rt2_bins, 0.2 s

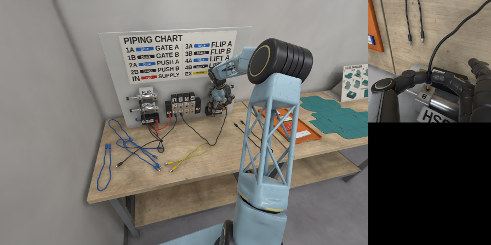R 801 -328 151, 10 -36 -93, 1 93 -36, 6, tips 0 -17 158, 30 94 176, 0 12 160, -30 95 177. Base. Head -16 40. Camera 22 180 749, 74 -21 -64, -28 -96 0

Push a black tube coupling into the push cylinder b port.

0 130 128 126 129 128 127 255 128 128 128 128 128 128 128 128 128 128 128 128 128 128 128 128 128
